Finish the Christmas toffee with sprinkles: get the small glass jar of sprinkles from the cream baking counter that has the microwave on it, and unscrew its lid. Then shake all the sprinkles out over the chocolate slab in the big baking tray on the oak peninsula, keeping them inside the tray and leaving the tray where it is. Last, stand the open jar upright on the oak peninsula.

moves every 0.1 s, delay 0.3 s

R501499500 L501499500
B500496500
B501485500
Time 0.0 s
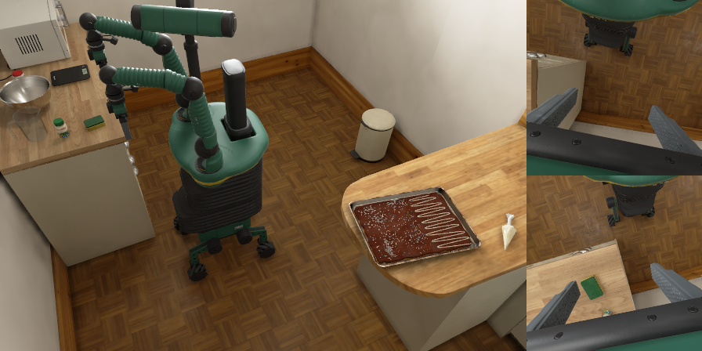C547 R319761643500600500536500407110e384731665 L352781575500600500536500407110e428729578

B502471500
B503458500
B504449500
B505443500
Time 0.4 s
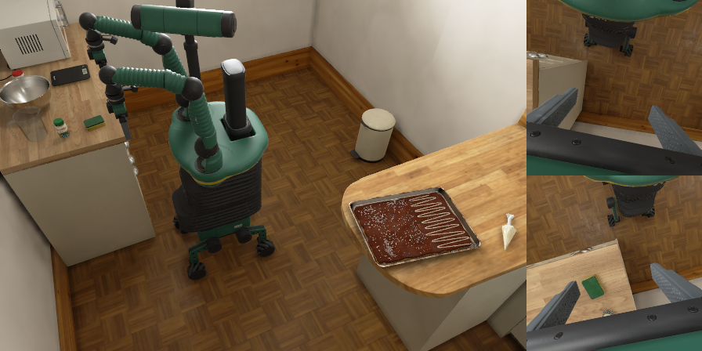C547 R318761644500600501536501407110e383731667 L351781577500600501536501407110e427729580

R500499504 B505442500
B504444500
B503451500
B503460500
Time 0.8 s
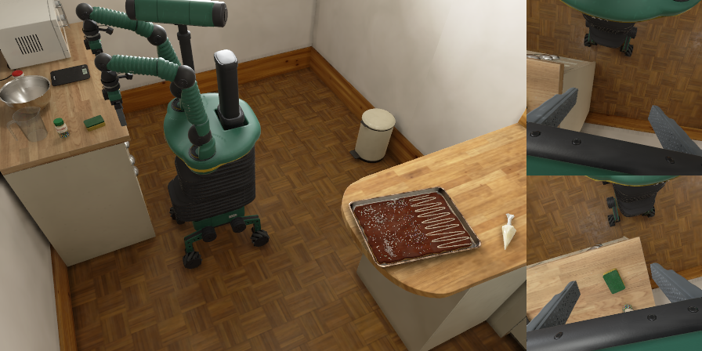C547 R307762668500600500536500407110e373731687 L340781601500600500536500407110e417729600

B502472500
B501486500
L504499493
hold
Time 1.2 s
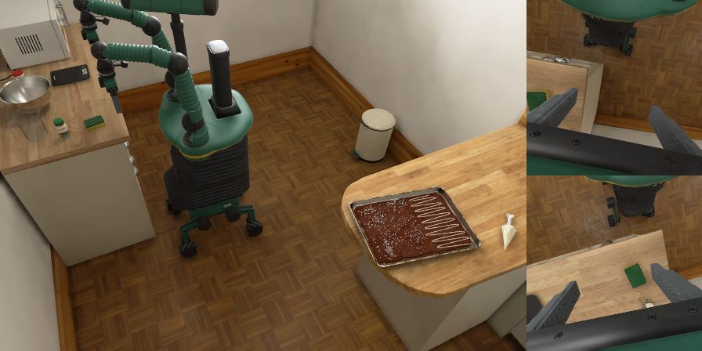C547 R298762688500600499536499407110e364731707 L331781621501600499536499407110e408729620

hold
hold
hold
hold
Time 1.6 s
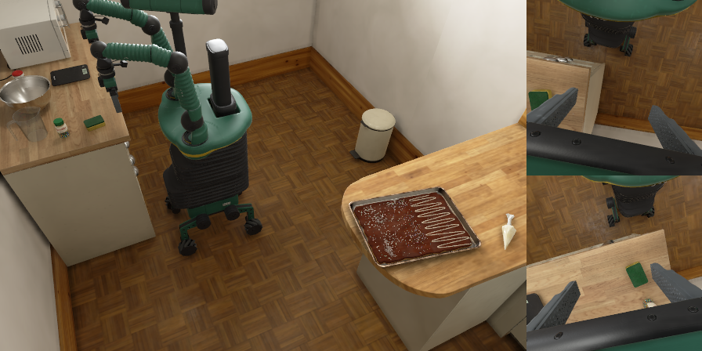C547 R299761686500600500536500407110e363731710 L331781619500600500536500407110e408729623

hold
hold
hold
hold
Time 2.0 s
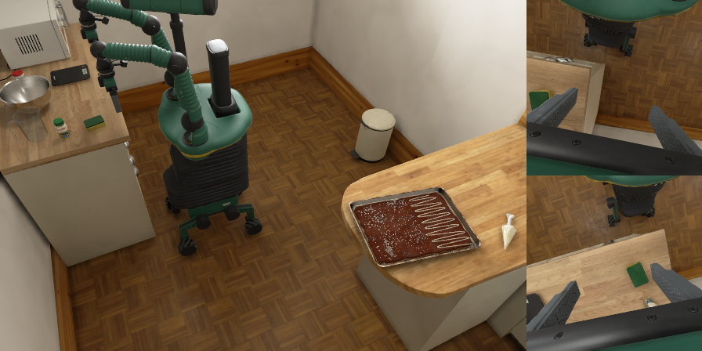C547 R298761688500600500536500407110e362731710 L331781621500600500536500407110e407729623

R501495500e499497500 L501495500e499497500
R501490500e499491500 L501490500e499491500
R501484500e500485500 L501484500e500485500
R502479500e500481500 L502480500e500481500
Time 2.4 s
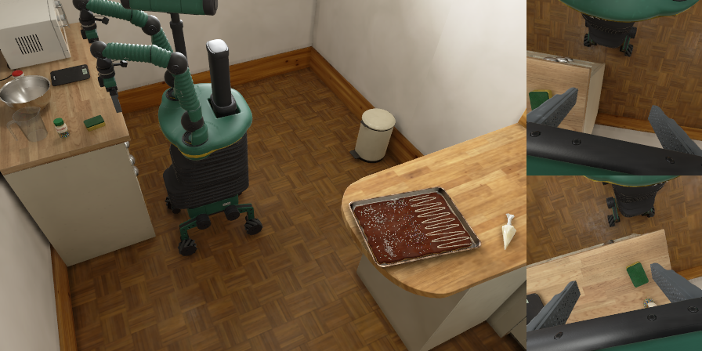C547 R298761688500600500536500407110e362730710 L331780621500600500536500407110e407729623

R502475500e498480499 L502475500e499479500
R502472500e496480499 L501472500e498479500
R501474500e497480499 L501474500e498479500
R500478501e499479500 L501477500e499479500
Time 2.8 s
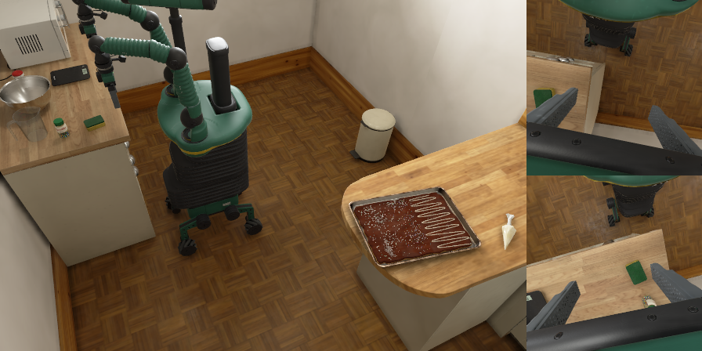C547 R298753688500600500536500407110e362723710 L331772621500600500536500407110e407721623

R501479500e500479500 L501478501e500479500
R502477500e499479500 L502478500e500479499
R502478500e500479500 L502479500e500479499
R501479500e500479500 L501479500e499479500
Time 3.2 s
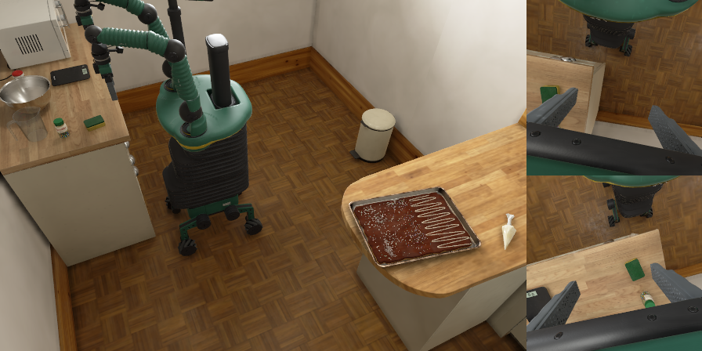C547 R298744688500600500536500407110e361716710 L331763621500600500536500407110e406715623

R501478500e499479500 L501478500e499479500
R501477500e499479500 L501477500e499479500
R502477500e500479499 L501477501e499479500
R502478500e500479500 L501478500e500479500
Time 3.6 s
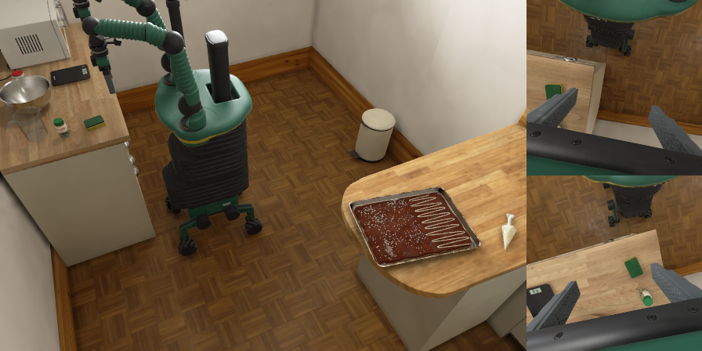C547 R298734688500600500536500407110e361705710 L331753620500600500536500407110e406703623

R502478500e500479500 L502478500e500479500
R501478501e500479500 L502478500e500479500
R501478500e500479500 L501479500e500479500
R501478500e500479500 L501479500e499479500
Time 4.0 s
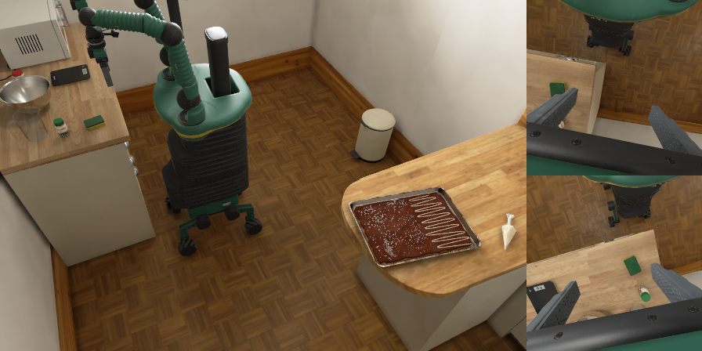C547 R298726688500600500536500407110e361698710 L331745621500600500536500407110e406697623

R501480500e501479500 L501480500e500479500
R502485500e504478501 L502484500e501479500
R502491500e503486501 L502490500e501486500
hold
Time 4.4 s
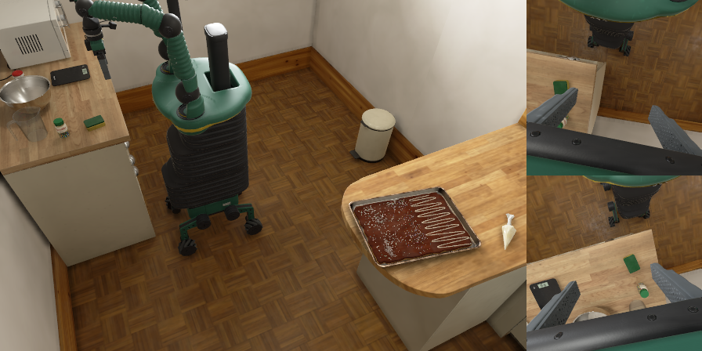C547 R298717688500600500536500407110e361689710 L331736621500600500536500407110e406687623

hold
hold
hold
hold
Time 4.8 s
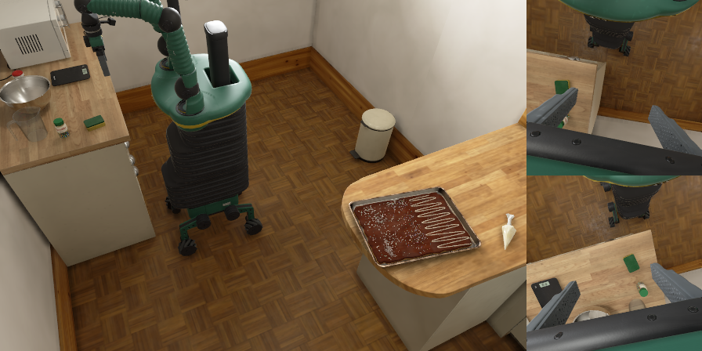C547 R298714688500600500536500407110e363683710 L331733621500600500536500407110e407682623

R499501500500503500500 L498504501502498500500
R495505499500507500500 L493511502504495499500
R490510497500512500500 L486519502507491499500
R486514495500515500496 L480525502510488499500
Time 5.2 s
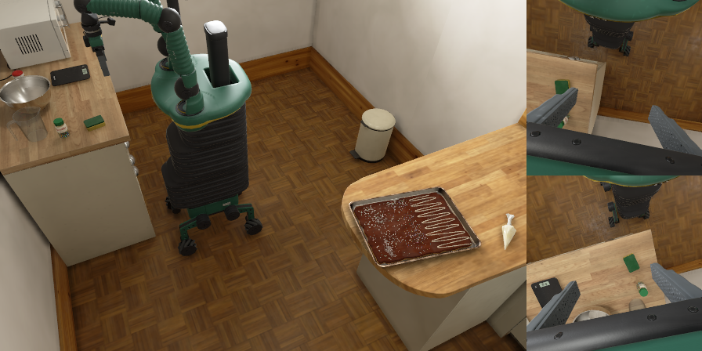C547 R298714688500600500535500406110e363683710 L331733621500600500536500407110e407682623

R484517495500517500500 L477529502512486498500
R484518495500518501496 L477530502512486498500
R484517495500519501500 L477530503512486499500
R485516495500519501500 L478530503512486499500
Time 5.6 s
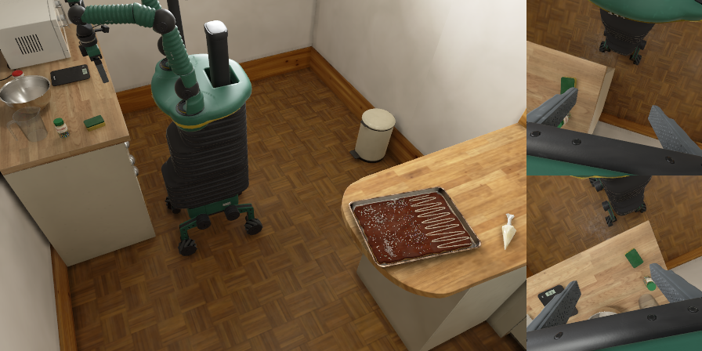C547 R293720687501600500518500402106e360684709 L324743622502599512549510414110e401682622

R485517495500518500500 L477530504512486499500
R484518495500518500497 L476530503512485499500
R483518495500519501500 L476530503512485499500
R484517494500519501500 L476530503512485499500
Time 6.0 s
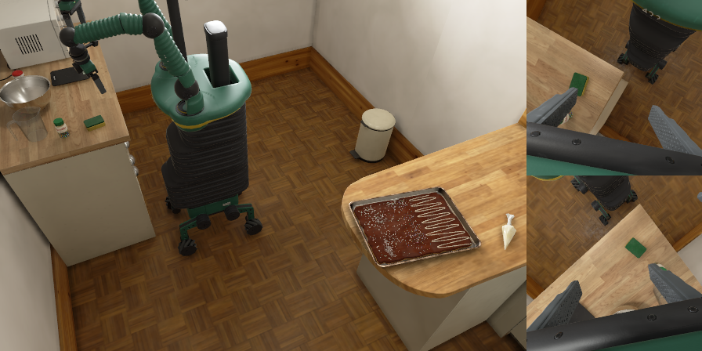C547 R285728684500600500490500401103e356685708 L313757623501595530566522428110e391685618

R485517494500518501500 L476529503512486499500
R485518493499518501496 L476529502512486499500
R486519492499518501500 L475529502512485499500
R486519492500518500500 L475529503512485499500
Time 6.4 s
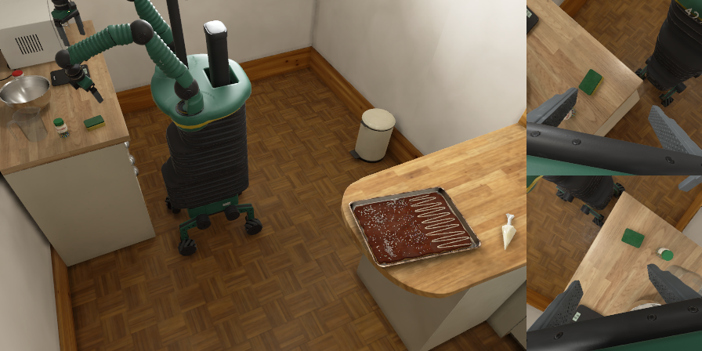C547 R277736682500600501462501407100e350687706 L302770624495589546581531449110e380689614

R486519492500518500500 L475529502512485499500
R485520491500519501497 L475529502512486500500
R486520490500519501500 L475529502512486500500
R487520489500518501500 L475529502512485499500
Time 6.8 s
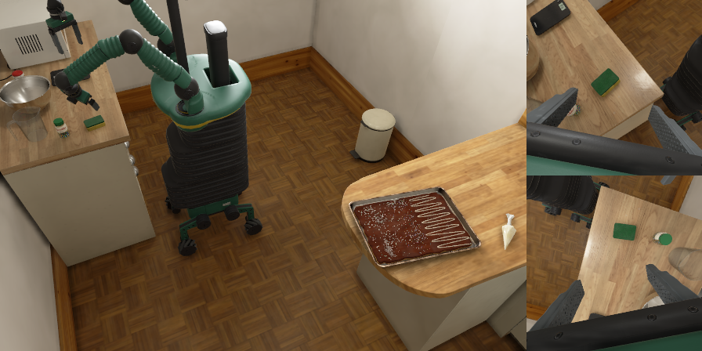C547 R271745679501600500439501421096e345690704 L291783625486580559590535473110e370696609

R487520488500518500500 L475528501512485499500
R486521488500518500496 L475528502512485499500
R487522488500518501500 L476527502512485499500
R487522487500518501500 L477525502512485499500
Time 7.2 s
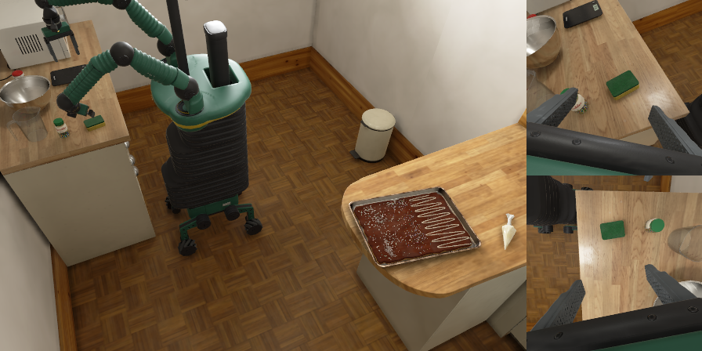C547 R264754674500600500419500441093e339694700 L280797626475569568594535499110e361705602

R488522486499519501500 L479522502511486499500
R488522486499519501496 L480521503511486499500
R488522486500518500500 L480521503512485499500
R488523485500518500500 L481521505512485499500
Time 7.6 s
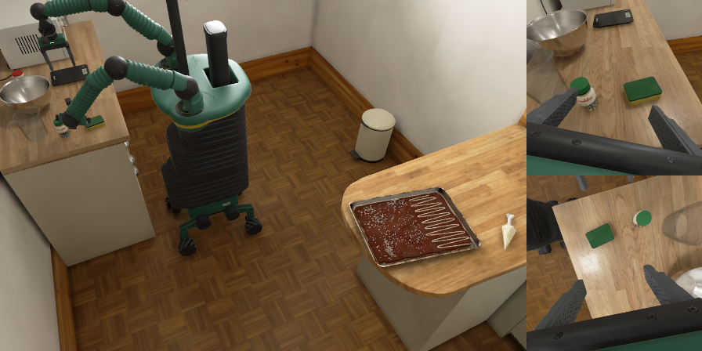C547 R257766668500600500405500469089e331701694 L268810626460556572591529528110e353719594

R488524485500518501500 L482520505512485499500
R488523485500518501497 L484518505512485499500
R488522485500519501500 L486514506512485499500
R488523486500519501500 L489512507512485499500
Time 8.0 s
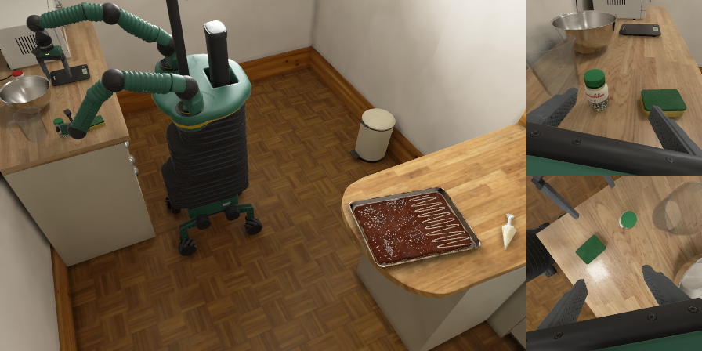C547 R252775662501600501400501492085e326707690 L261819628448546571585521549110e350728590

R489522486499517501500 L491511507511486499500
R490520487499516500500 L491509505510487499500
R492515491500513500500 L493506505508490499500
R495510494500508501497 L496505503506493499500
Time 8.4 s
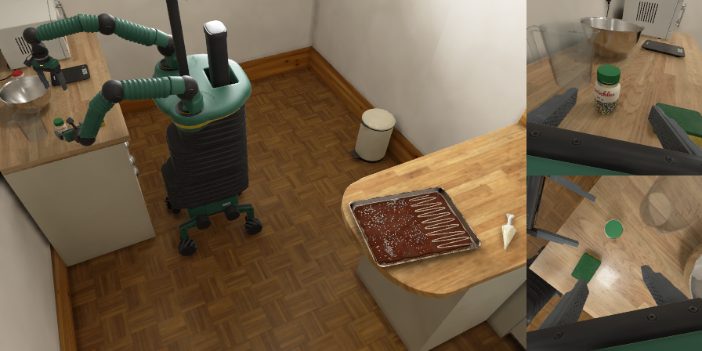C547 R246785656500600501402500520082e320716685 L255826630434535566572509568110e348738586

R499504497499504501500
R502500500
L502497501
hold
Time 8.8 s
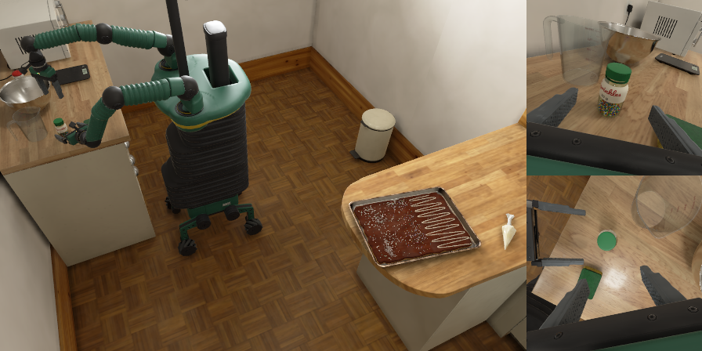C547 R243792651500600501406500535079e315726682 L252829631426530560563499578110e347744584

hold
hold
hold
hold
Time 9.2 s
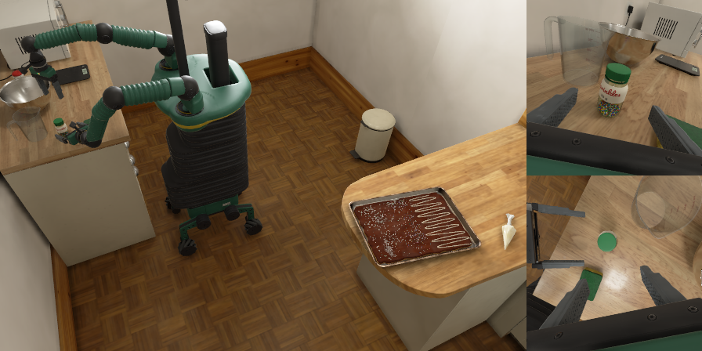C547 R243792651500600500407500536079e315726682 L252829631426530560563500578110e347744584

R503497502 L502497502
R503497503 L502496502
hold
L501498501
hold
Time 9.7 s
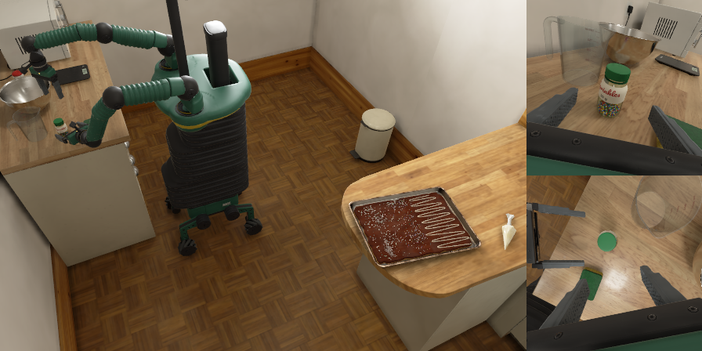C547 R243791652500600500407500536079e316725683 L252829632426530560563500578110e347744584

L501499501500500500495
R502499500 L497500504
L490503508500500501486
R503499499500501500500 L482507515
R503499498500502500497 L475511521500500500492e484523523
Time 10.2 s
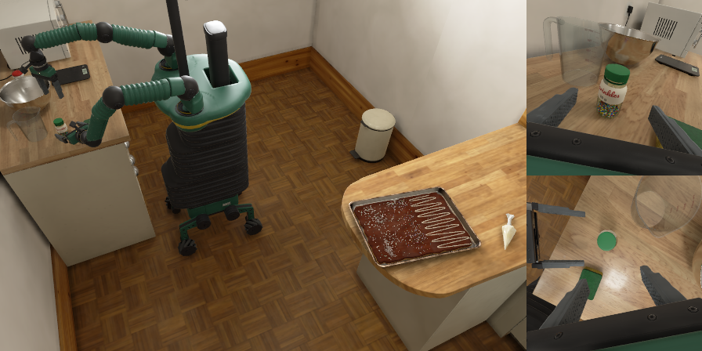C547 R243791652500600500407500536079e316725683 L252829632426530560563500578105e347744584

R503500496500503500500 L473511521e486524523
R503500496500503500500 L476509519500500500494e490523520
R504500495500503500500 L482506515
R505500494500503500500 L486504512500499500460
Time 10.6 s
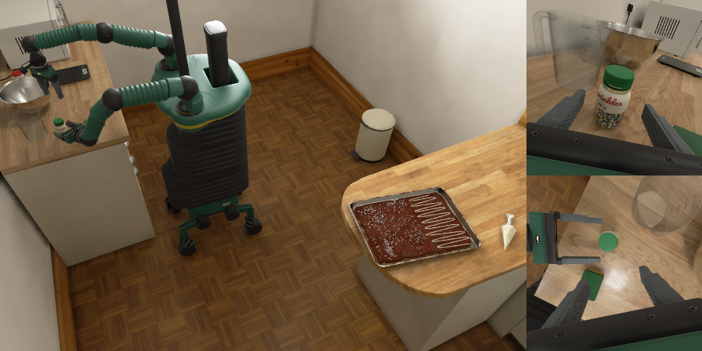C547 R243791651500600500407500538076e316725682 L243833638426529561563500577088e343750589

R505500494500503500500 L491502508500499500460
R504499495500503500497 L497500504500499500469
R503499496500503500500
R503500497
